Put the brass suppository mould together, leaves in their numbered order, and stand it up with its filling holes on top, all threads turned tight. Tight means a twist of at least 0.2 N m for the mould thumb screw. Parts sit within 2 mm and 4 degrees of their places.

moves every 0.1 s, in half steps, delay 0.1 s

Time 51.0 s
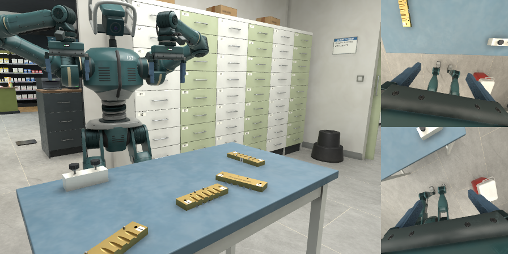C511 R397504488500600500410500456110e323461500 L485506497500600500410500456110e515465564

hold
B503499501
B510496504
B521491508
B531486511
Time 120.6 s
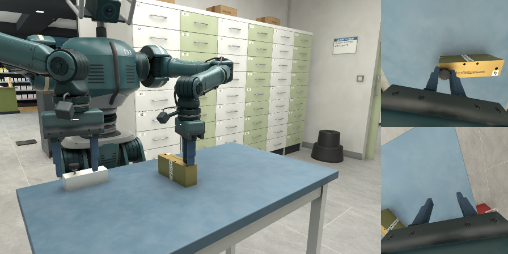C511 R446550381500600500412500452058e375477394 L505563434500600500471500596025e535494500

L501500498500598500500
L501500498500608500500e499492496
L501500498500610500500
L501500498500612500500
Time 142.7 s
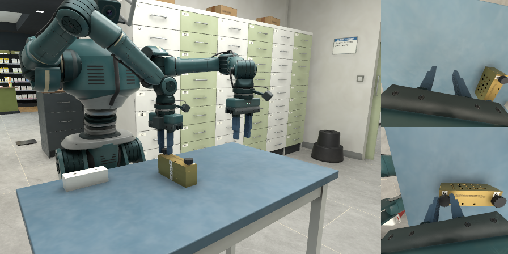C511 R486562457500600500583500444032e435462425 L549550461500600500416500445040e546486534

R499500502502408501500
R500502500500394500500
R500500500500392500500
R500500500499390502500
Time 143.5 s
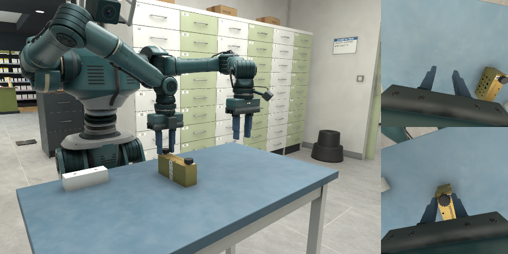C511 R486562457500600500567500575035e433471418 L549550461500600500416500445040e546486534

R500502500500392500500
R502500501500392500500e499510496
R499500502500390500500
R500500500502390501500
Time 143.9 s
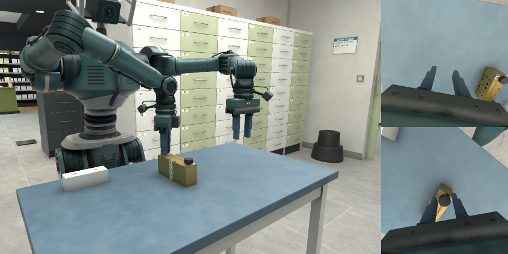C511 R486562457500600500493500600035e432474417 L549550461500600500416500445040e546486534

R500500500502392501500
R500500500500392500500
R500500500500392500500
R500500500499390502500e499506498
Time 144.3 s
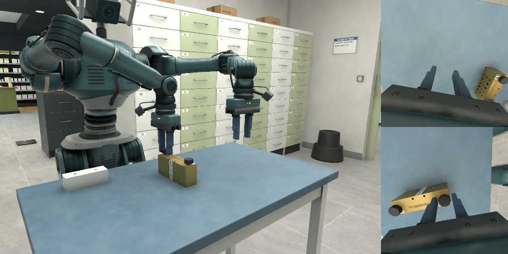C511 R486562457500600500425500566035e431478415 L549550461500600500416500445040e546486534

R500500500501390502500
R500500500500390500500
R500500500500392500500
R500500500500390500500
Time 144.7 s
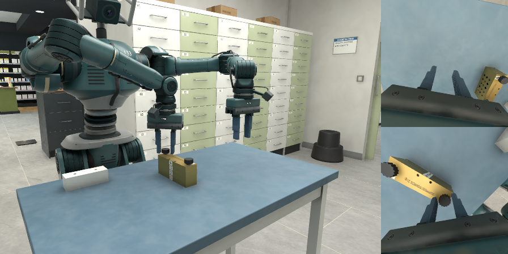C511 R486562457500600500400500493035e431480414 L549550461500600500416500445040e546486534

R499500502501390502500e499506498
R500500500501390502500
R500500500500390500500
R500500500500390500500
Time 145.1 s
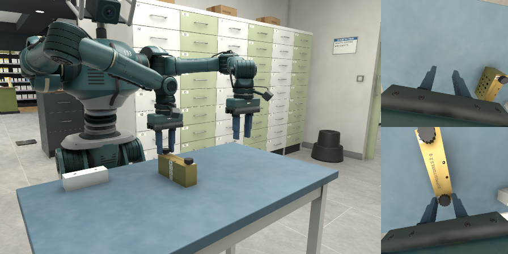C511 R486562457500600500435500424035e431481414 L549550461500600500416500445040e546486534

R500500500500394500500
R502500501502418501500
R500502500502448501480e503500503
R500500500500482500500
